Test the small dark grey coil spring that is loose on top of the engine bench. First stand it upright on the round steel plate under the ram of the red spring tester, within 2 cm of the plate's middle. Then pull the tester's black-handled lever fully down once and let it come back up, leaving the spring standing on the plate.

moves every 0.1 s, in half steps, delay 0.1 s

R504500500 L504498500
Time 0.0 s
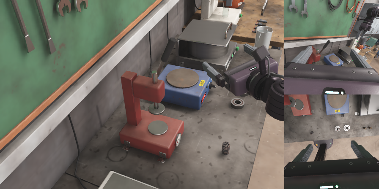C538 R574609527500600500545500589110e632549476 L542602418467507594593483534110e574667335

L504504502497502499500
L504514507495504499500e507494484
L505532511490508495500e516488465
L506550517483514492500e520476445
L507570524479518492500e525462433
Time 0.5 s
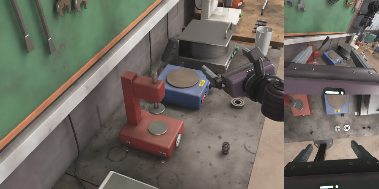C538 R574609527500600500545500589110e632549476 L542608420472514595594482530110e575665331

L509588530475520490500e525448426
L511598533475520490500e517450443
R504500502 L514600534479518492500e504468472
L516602535481516495500e496486490
L516602535484514496500
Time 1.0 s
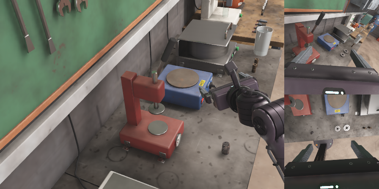C538 R574609526500600500545500589110e632549476 L544633429492537593596479517110e581655316

L518598533486510497500
L522598531488506500500
L525596529490504504500
L525596529492502502490e522542521
L525596529495498503500e533550527
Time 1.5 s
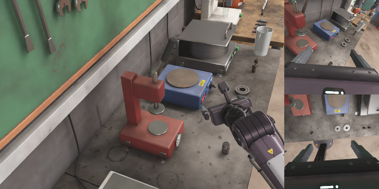C538 R574609527500600500545500589110e632549476 L548659437499547588597480512110e582657317

L526596531496496505476e539544518
L528596530497496507500e543538513
L528594527498494508478e549536515
L530594526496492509500e556536515
L530592526496490509492e557534517
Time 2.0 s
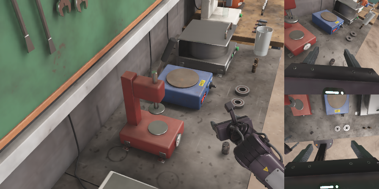C538 R574609527500600500545500589110e632549476 L556689446493550586598486516071e594669321

L531594523496490509500e560530517
L531596523496490512500e562528521
L530590522495488510500e557524524
L528582518494488509500e548522525
L522564513494492509500e527514517
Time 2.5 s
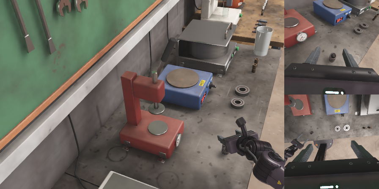C538 R574609527500600500545500589110e632549476 L563713452481552583597495525064e611677326

L516540507497496507500e499504505
L508520502498496504500e488500500
L502508499498498501500
hold
hold
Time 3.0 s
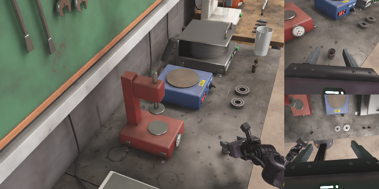C538 R574609527500600500545500589110e632549476 L566724455475554580596500529064e613678328

hold
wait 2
L504496500
hold
hold
L502500499
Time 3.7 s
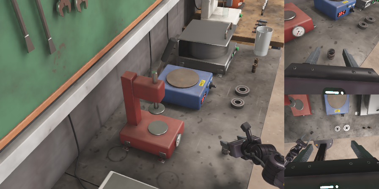C538 R574609527500600500545500589110e632549476 L566723455475554580596500529064e613678328

L500508507
L498518515500502500500e476506515
L496534524500504500500e455506518
L493552527500506500500e448508527
L494554525e464510529
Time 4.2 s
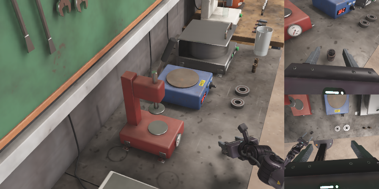C538 R574609527500600500545500589110e632549476 L565730459477554581596500527064e608679331

L496548516500502500500e476508526
L501536509e481506519
L501526506500500500460e482504513
L500520504500500500460e484502512
L499514503500500500460e486500508
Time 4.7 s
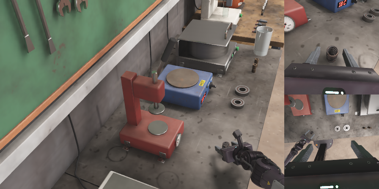C538 R574609527500600500545500589110e632549476 L564740463478554581597500526064e601681336

L500508500
L502502499501500502460
L503498501501500502463
hold
hold
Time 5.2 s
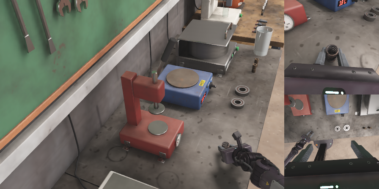C538 R574609527500600500545500589110e632549476 L564743463478554581597500526031e600681337

hold
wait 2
L502488499
L501474497
L499454498
L493438500500498500500
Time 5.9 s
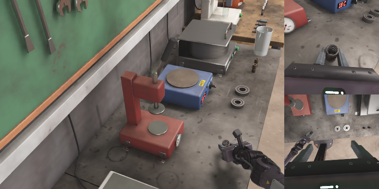C538 R574609527500600500545500589110e632549476 L564739463478554581597500526030e600680336

L473426502500492500500
L452424506500486500500
L431436509500484500500
L415454514500484500500e475508532
L404470516500484500500e473510540
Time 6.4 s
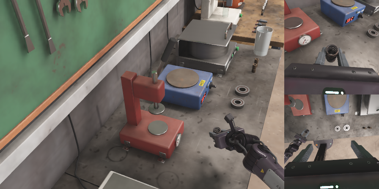C538 R574609527500600500545500589110e632549476 L551720465470554579593500536030e595678335

L403482514500486500500e468506543
L402490516501488502500e464504548
L403494517501488502500e463502551
L403498517500490500500e461498555
L407500517500492500500
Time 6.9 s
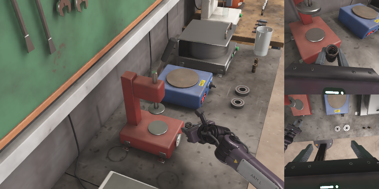C538 R574609527500600500545500589110e632549476 L525717470461554575589500546030e586680347

L413502515500494500500
L426502513
L447500509500498500500
L471498506
L489498502
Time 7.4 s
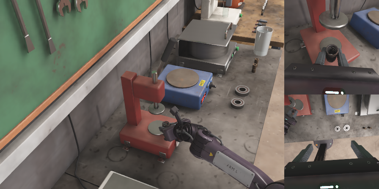C538 R574609527500600500545500589110e632549476 L503718474458554573586500550030e576677359

hold
hold
hold
L497500507
L492502517
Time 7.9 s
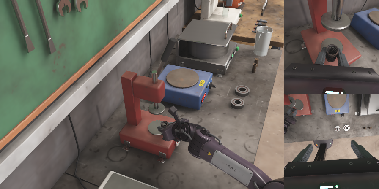C538 R574609527500600500545500589110e632549476 L501718474457554573586500551030e575677361

L484504528
L479506539
L481508538499498503500
L485506530
L489504521
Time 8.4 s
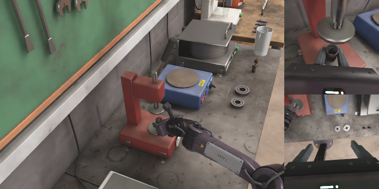C538 R574609527500600500545500589110e632549476 L496721484456554572586501551030e572675370

L492504514
L497508507e500496526
L499508503500500500534
hold
L502500499
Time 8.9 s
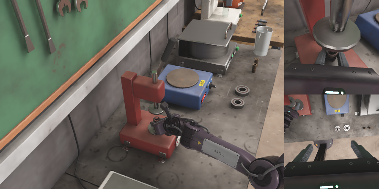C538 R574609527500600500545500589110e632549475 L494723487456554572586501551030e571674377

hold
hold
hold
hold
hold
hold
